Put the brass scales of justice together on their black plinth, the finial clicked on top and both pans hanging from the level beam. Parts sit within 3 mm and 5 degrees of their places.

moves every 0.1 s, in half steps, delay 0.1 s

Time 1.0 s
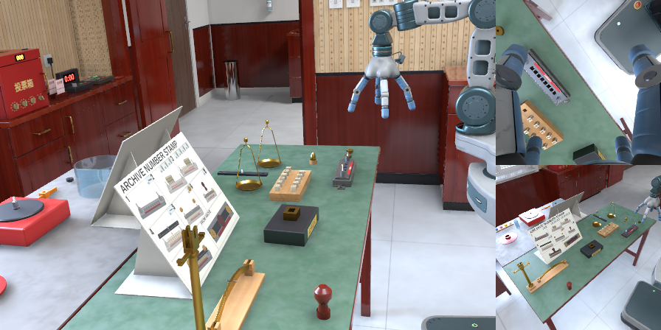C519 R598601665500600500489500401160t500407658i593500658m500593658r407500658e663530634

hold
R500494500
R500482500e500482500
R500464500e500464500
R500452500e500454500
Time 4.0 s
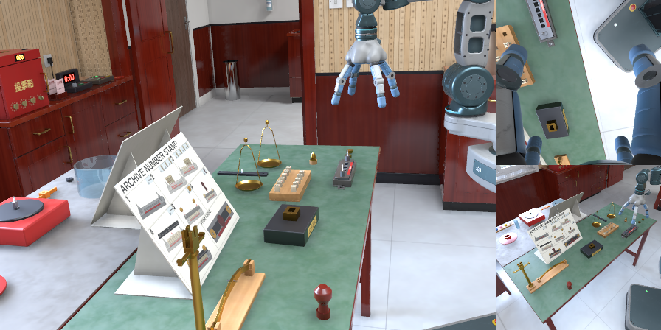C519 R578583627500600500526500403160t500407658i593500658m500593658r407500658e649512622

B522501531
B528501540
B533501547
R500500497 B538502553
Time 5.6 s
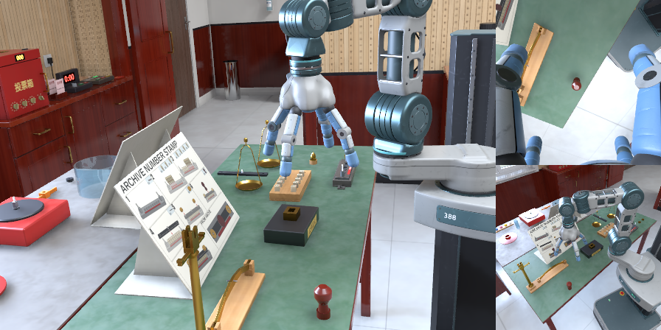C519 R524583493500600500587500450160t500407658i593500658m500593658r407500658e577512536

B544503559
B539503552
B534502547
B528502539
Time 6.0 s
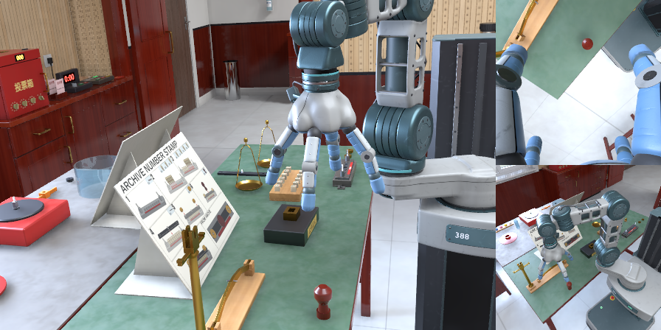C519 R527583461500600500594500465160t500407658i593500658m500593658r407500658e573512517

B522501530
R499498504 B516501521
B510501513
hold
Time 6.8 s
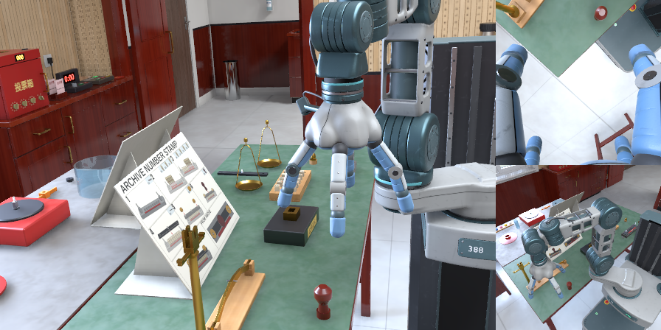C519 R531583442500600500597500475160t500407658i593500658m500593658r407500658e571512501

R494500501500504500500t500512500i488500500m500488500r512500500
R488500503500508500500
R478500503500516500500t500511499i489500499m500489499r511500499
R468500506500524500500t500511499i490500499m500490499r510500499
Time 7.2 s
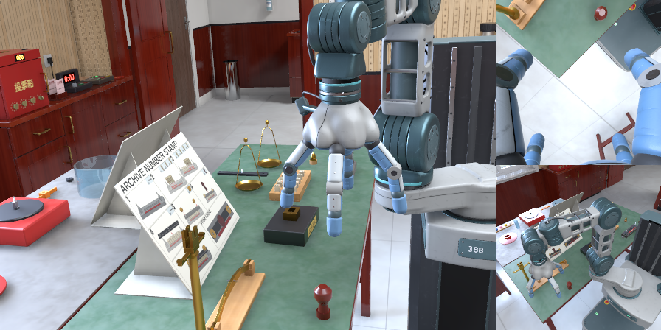C519 R530583442500600500596500472149t500417658i584500658m500584658r416500658e571512501

R458502506500530500500t500512500i489500500m500489500r511500500
R452502506500534500500t500513500i488500500m500488500r512500500
R451502508500536500500t500513500i488500500m500488500r512500500
R450502510499536502500t500512500i488500500m500488500r512500500
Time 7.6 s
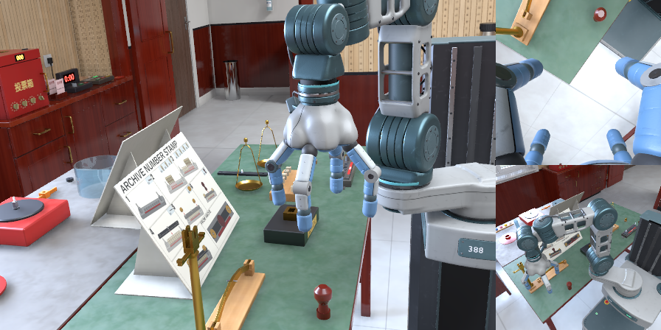C519 R522584443501600500588500452122t500431657i572500658m500572658r428500658e568512498

R450502510500536503500t500512500i488500500m500488500r512500500
R451500508502536501500t500512500i488500500m500488500r512500500
R451500505500536500500t500512500i488500500m500488500r512500500
R450502507499536502500t500512500i488500500m500488500r512500500
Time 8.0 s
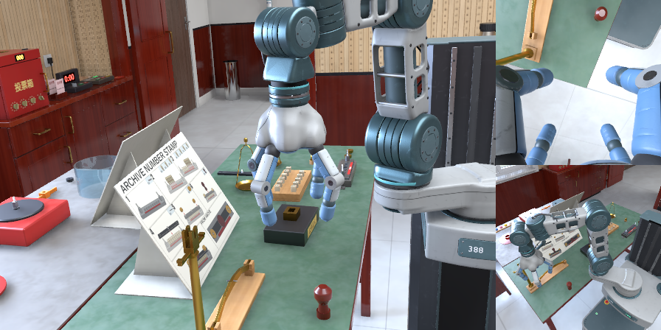C519 R511584445500600500572500431092t500446657i558500658m500558658r442500658e563513494

R451502508499536502500t500512500i488500500m500488500r512500500
R451502508500534500500t500512500i488500500m500488500r512500500
R451502508500534500500t500507500i488500500m500488500r512500500
R451502508502536501500t500505500i489500500m500489500r511500500
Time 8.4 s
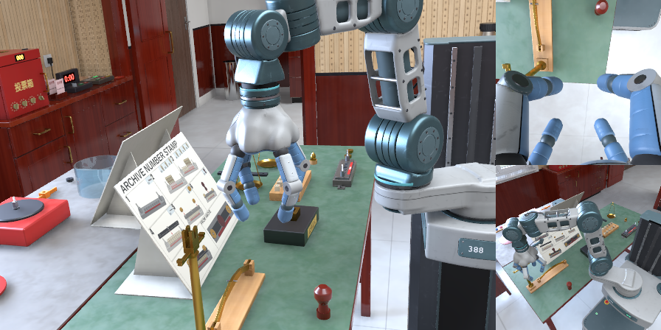C519 R500584447501600500551500414063t500462657i544500658m500544658r456500658e557514490

R452500506500536503500t500503500i494500500m500494500r506500500
R451500505499536502500t500501499i498500499m500498499r502500499
R450502507500536500500t500507498i491500497m500491497r509500497
R450502510500536500500t500501500i498500500m500498500r502500500
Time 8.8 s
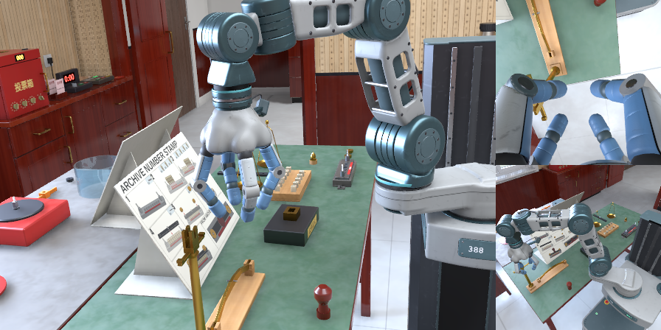C519 R488584448500600500523500403048t500467657i534500657m500534657r466500657e548517486

R451502508500536503500t500505498i491500497m500491497r509500497
R451500508500536503500t500497501i503500501m500503501r497500501
R452502506500534500500i503500501m500503501r497500501
R451502508500534500500
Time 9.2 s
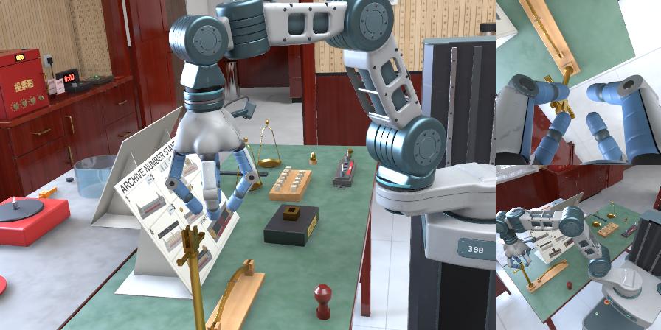C519 R479585450500600500500500400038t500471656i528500656m500528656r472500656e543520483

R456502509499532502500
R464500505499528502500
R473500502500520500500
R482502501500512500500
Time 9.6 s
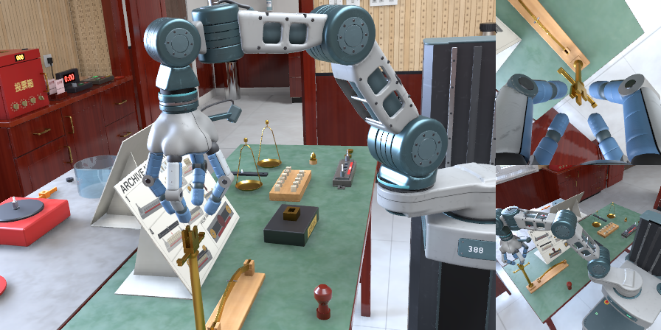C519 R470585452500600500476500403046t500467657i532500657m500532657r468500657e535525481

hold
hold
hold
hold
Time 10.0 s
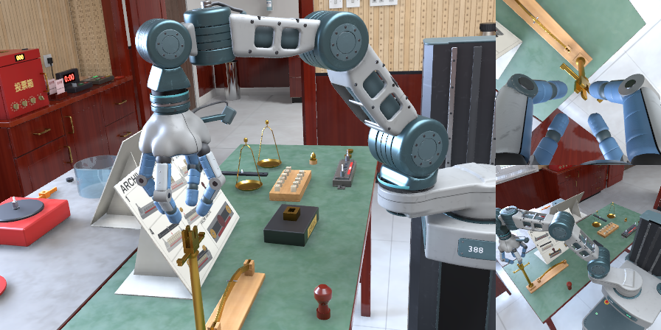C519 R467585452500600500471500404046t500467657i532500657m500532657r468500657e533526480

R502506497
R505516494500498500500
R508526493
R508532493500498500500
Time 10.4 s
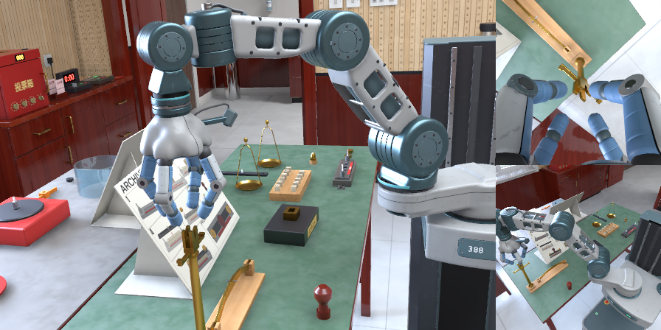C519 R468587451500600500472500404046t500467657i532500657m500532657r468500657e534526480

R505534496
R502534497500498500500t500505500i495500500m500495500r505500500
R501528498t500511500i489500500m500489500r511500500
R500520500t500511500i489500500m500489500r511500500
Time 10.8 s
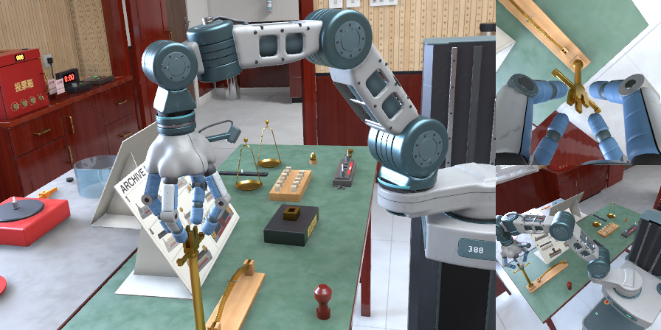C519 R469594450501600500473500404044t500468657i532500657m500532657r468500657e534526480

Rt500512500i488500500m500488500r512500500
Rt500512500i488500500m500488500r512500500
Rt500502499i496500498m500496498r504500498
Rt500512491i482500488m500479486r518500488
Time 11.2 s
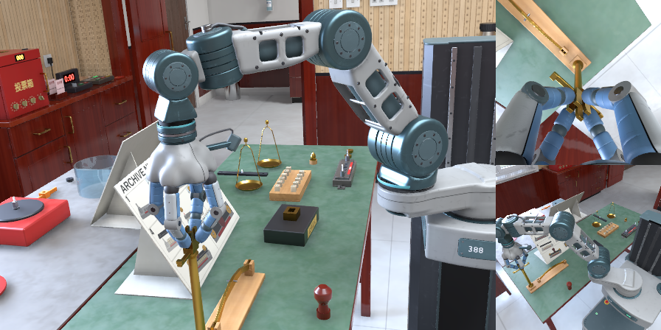C519 R469596450500600500473500404021t500481658i518500658m500521659r482500658e534526480

R500502500t500523483i468500475m500463472r532500475
Rt500528480i463500469m500458466r537500469
Rt500527482i465500471m500460468r536500471
Ri465500472r535500472
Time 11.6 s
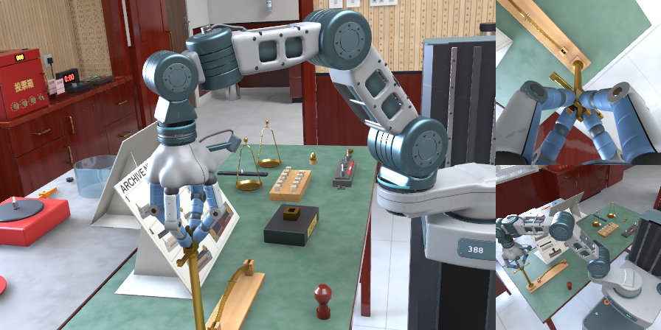C519 R469597450501600500473500404017t500482655i515500655m500518656r485500655e534526480

Rt500526483
Rm500460468
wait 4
R502494501
R502492501
hold
hold
hold
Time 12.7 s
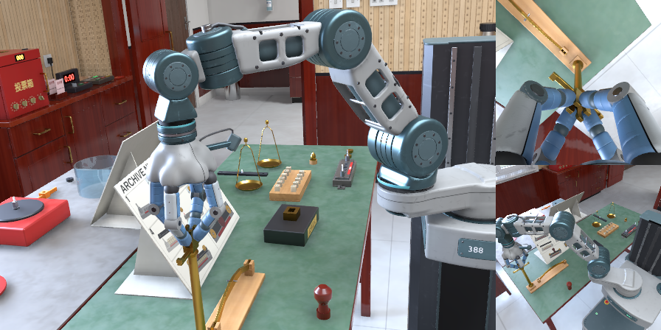C519 R469596450500600500473500404017t500482655i515500655m500518656r485500655e534526480

R501494498
R501492498
R500484500
R502472501i466500473m500459467r534500473
R502456501
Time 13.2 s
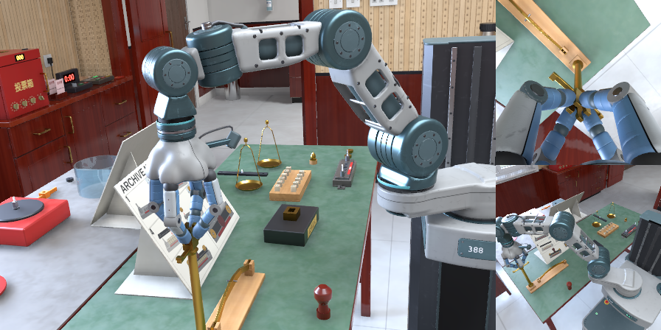C519 R469595450501600500473500404017t500482655i515500655m500518656r485500655e534526480

R503448502
R504444508
R505442516
R513448530
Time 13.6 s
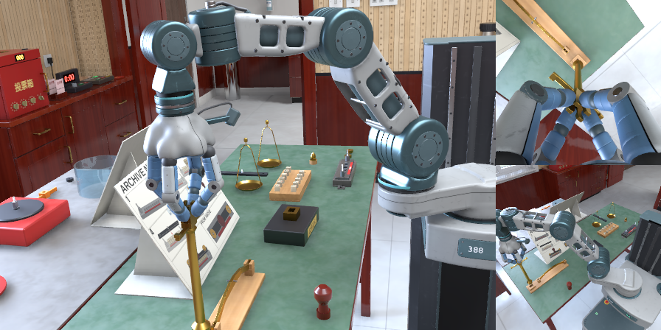C519 R469584451500600500473500404017t500482656i515500655m500518656r485500655e535525480

R517458543
R524470561
R529478575500502500500e537472556
R533488586
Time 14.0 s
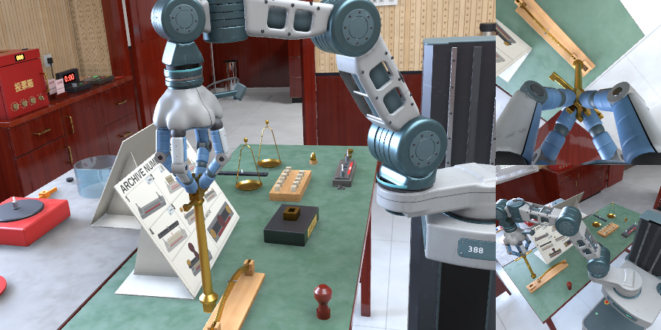C519 R473577462500600500473500404017t500482655i515500655m500518656r485500655e539521485

R537494594
R537496594
R537494594
R537496596
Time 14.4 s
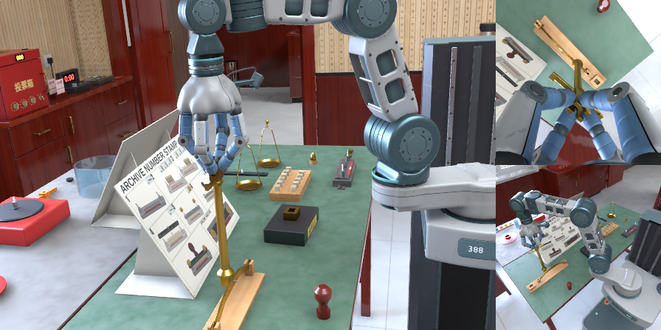C519 R481576481500600500473500404017t500482655i515500655m500518656r485500655e549516498

R537498596501502498500
R537496596i466500474m500459466
R536496595
R536496595e539496545
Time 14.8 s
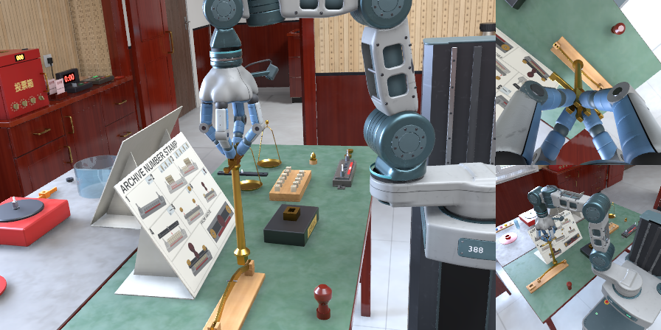C519 R488576502500600500472500404017t500482656i515500655m500518656r485500655e559513508

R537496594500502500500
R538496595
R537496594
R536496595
